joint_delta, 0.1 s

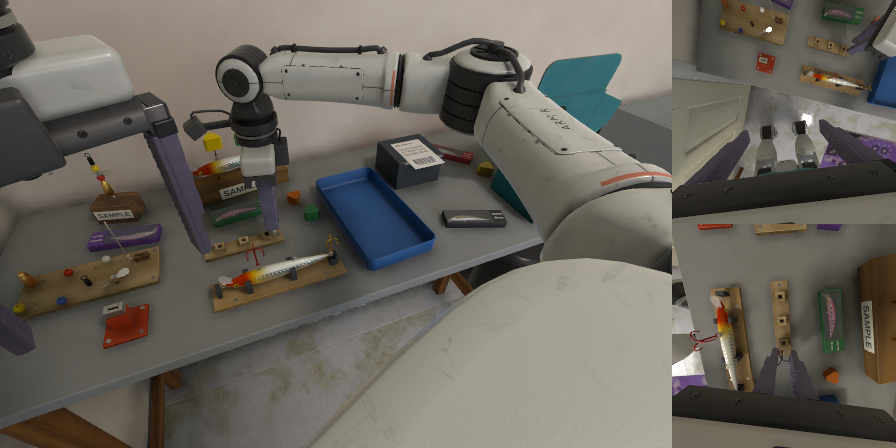R joints 93 44 -93 81 92 -89 -18, 539 -278 895, 0 0 -100, 82 -57 0, 20. L joints 119 6 -87 87 -61 97 -96, 371 -39 1084, 0 0 -100, 0 -100 0, 128. Torso joints 321. Base. Camera 130 -57 1296, 53 -51 -68, -69 -72 0

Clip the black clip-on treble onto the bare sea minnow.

R526526508563515473507480 L497501498505498496502500 T504
